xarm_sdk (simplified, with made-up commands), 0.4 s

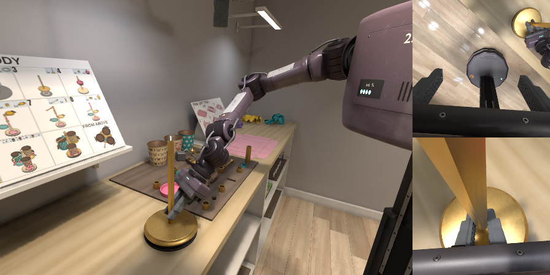R 582 -115 64, 61 28 -74, 42 -91 0, 16. L 499 117 521, 0 0 -100, 0 -100 0, 110. Base. Camera 557 398 443, -12 -95 -29, -99 12 4
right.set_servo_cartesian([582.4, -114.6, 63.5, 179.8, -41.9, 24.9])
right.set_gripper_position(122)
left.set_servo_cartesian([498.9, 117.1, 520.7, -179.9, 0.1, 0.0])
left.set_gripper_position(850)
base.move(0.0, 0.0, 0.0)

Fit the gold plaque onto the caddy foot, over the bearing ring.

right.set_servo_cartesian([581.6, -114.4, 63.6, 179.3, -42.1, 25.7])
right.set_gripper_position(292)
left.set_servo_cartesian([498.7, 117.0, 520.8, -180.0, 0.0, 0.0])
base.move(0.0, 0.2, 0.0)
